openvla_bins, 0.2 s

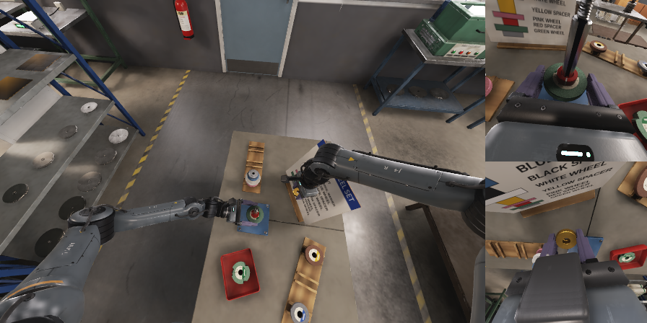R 241 133 701, 0 49 87, 13 87 -48, 39. L 54 241 741, 94 22 26, -6 87 -49, 79. Base. Camera 859, 0 -49 -87

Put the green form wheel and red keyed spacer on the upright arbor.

128 128 128 128 128 128 78 128 133 137 128 128 128 188 128 128 128
